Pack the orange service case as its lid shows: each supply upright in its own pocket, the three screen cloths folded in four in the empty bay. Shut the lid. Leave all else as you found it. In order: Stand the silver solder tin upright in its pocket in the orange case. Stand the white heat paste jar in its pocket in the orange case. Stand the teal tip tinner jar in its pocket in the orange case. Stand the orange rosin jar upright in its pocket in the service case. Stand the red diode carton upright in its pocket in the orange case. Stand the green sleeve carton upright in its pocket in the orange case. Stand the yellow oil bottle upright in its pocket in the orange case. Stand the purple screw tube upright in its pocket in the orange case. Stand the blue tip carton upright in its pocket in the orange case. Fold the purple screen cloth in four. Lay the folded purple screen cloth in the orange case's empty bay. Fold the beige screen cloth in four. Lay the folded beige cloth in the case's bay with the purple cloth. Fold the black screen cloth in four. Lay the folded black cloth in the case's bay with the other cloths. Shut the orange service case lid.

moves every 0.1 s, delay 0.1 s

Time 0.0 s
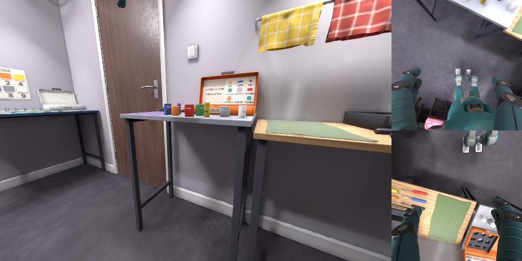C512 R579440319500600499401500513126t500425646i512574647m488574647e607416259 L475445330500600500599500487126t500575645i512426647m488426647e417416294 E508511

hold
R500498500 L500498500
R500493499e499494499 L500493499e500501505
R500487499e499487498 L500487499e501499508
R499482499501500500500e499481497 L500482499501500500500e501493507
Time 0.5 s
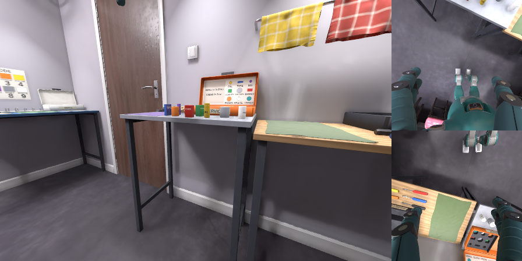C512 R579437319500600500401500513126t500425646i512574647m488574647e606414259 L475442329500600500599500487126t500575645i512426647m488426647e417416296 E508511

R500478499e497479498 L500477499e503487504
R500472499e494477499 L500472499e505482500
R500473500e494477500 L500474500e504479497
R500476500e496478499 L500477500e502478497
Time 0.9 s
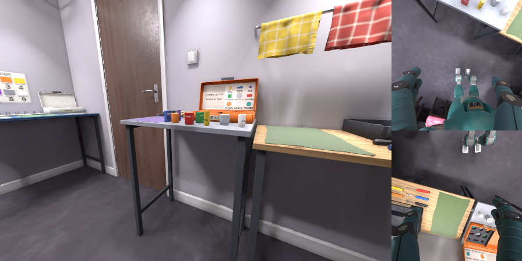C511 R579433319500600500401500513126t500425646i512574647m488574647e605411258 L476438329500600501599500488126t500575645i512426647m488426647e419416296 E508511

R500479499e498478498 L500478500e501478496
R500478499e498478497 L500478499e501478496
R500475499501500500500e497476497 L500476499501500500500e501476495
R499475499e497476497 L500475499e501476494
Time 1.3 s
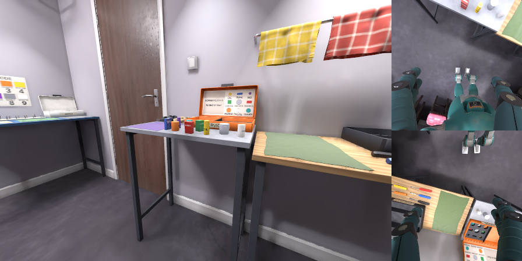C511 R581432318500600501401500513126t500425646i512574647m488574647e605411258 L477437329500600501599500488126t500575645i512426647m488426647e421415294 E508511

R500477499e497477497 L500477499e502477495
R500478499e497478497 L500478499e502478495
R500476499501500500500e496477496 L500476499e502476493
R500478499e495478497 L500477499501500500500e503478493
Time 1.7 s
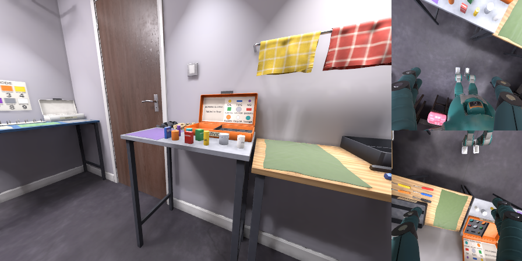C512 R579434314500600502401500513126t500425646i512574647m488574647e602413253 L475439324500600502599500488126t500575645i512426647m488426647e421417287 E508511

R500480499e495480497 L500480499e503480494
R500482500e494480497 L500482500e503482494
R499480501e491478496 L500481501e505480491
R500483501e489479497 L501483501499500500500e507480490
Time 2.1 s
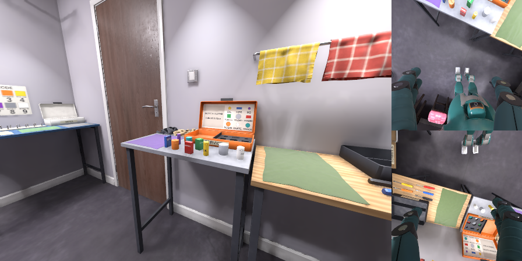C512 R578441317500600502401500512126t500425646i512574647m488574647e598420254 L474446327500600502599500488126t500575645i512426647m488426647e422424287 E508511

R500488502499500500500e487484498 L501488502e509484490
R501496504498500500500e486488500 L500496504499500500500e509488490
R501501506e490494502 L501500505499500500500
R501506505499500500500e496501503 L500506505498500500500
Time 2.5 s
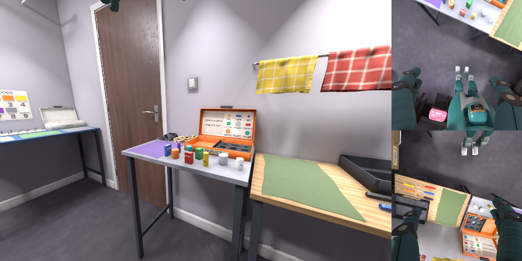C511 R579445314500600501401500514126t500425646i512574647m488574647e593422249 L475450325500600501599500487126t500575645i512426647m488426647e426426280 E508511

R501506503
hold
hold
hold
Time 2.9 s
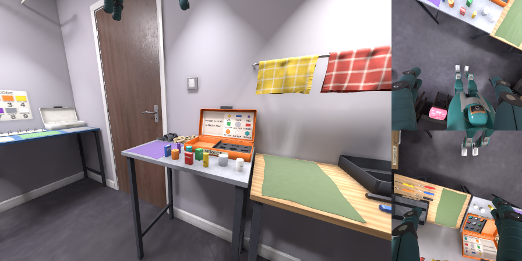C511 R579448314500600499401500514126t500425646i512574647m488574647e593424250 L475453326500600499599500487126t500575645i512426647m488426647e426428281 E508511

R500499499 E498511
E494532
E490551
E489555
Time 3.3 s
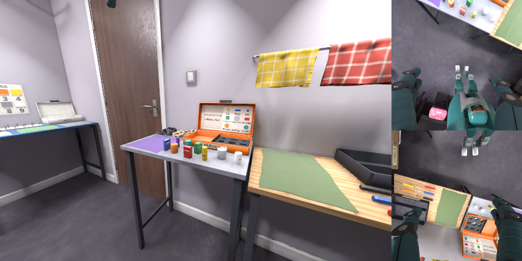C513 R579447316500600499401500513126t500425646i512574647m488574647e593423251 L475452326500600499599500487126t500575645i512426647m488426647e426427281 E507517

E492539
hold
hold
hold
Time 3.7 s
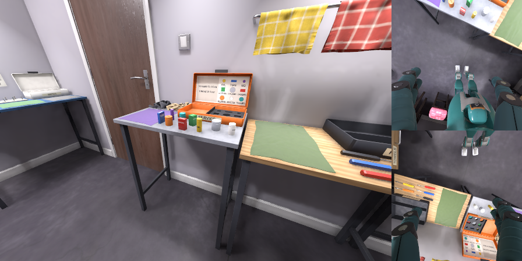C525 R574443319500600500400500508126t500425646i512574647m488574647e592418255 L470448325500600499600500492126t500575645i512426647m488426647e424423277 E505525

hold
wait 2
E503499
E521497
E551493
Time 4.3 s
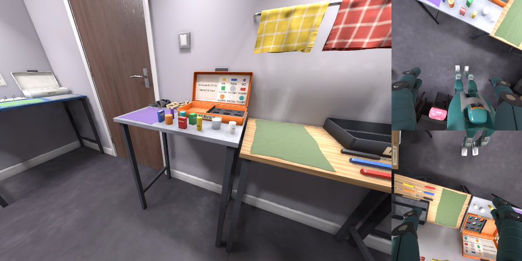C526 R575443319500600500400500508126t500425646i512574647m488574647e592418255 L470447325500600499600500492126t500575645i512426647m488426647e424423277 E506525

E584490
E608487
E617486
E608487
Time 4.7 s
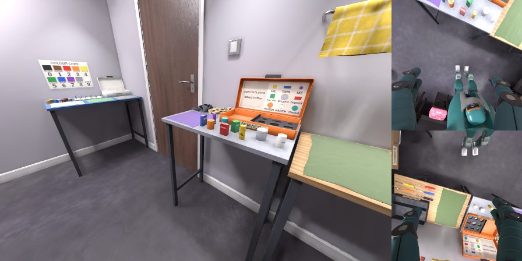C522 R599442292500600500407500537126t500425646i512574647m488574647e596417225 L501446328500600499593500463126t500575645i512426647m488426647e442422296 E529522

E581490
E547494
hold
hold
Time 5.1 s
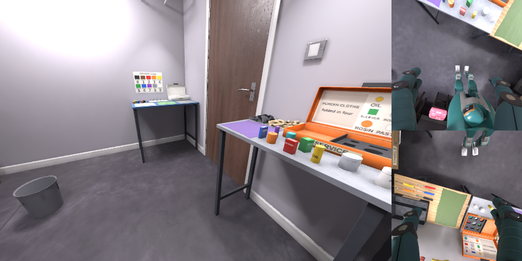C520 R618443250500600500429500570126t500425646i512574647m488574647e590418190 L541448322500600500571500430126t500575645i512426647m488426647e475423315 E545520

hold
hold
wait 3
B503502499
B506506497
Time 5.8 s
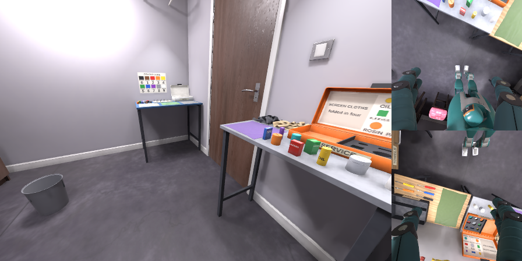C520 R618443247500600500431500572126t500425646i512574647m488574647e589418188 L543447321500600500570500428126t500575645i512426647m488426647e477423316 E546520

B510509495
B513512494
B517515493
B520518491
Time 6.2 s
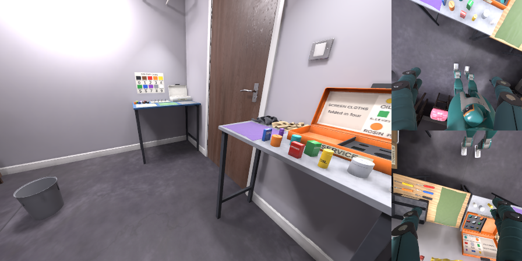C520 R618438249500600500430500571126t500425646i512574647m488574647e589414189 L542443321500600500570500429126t500575645i512426647m488426647e476418316 E546520

B523521489
B526524488
B529526487
B531528486
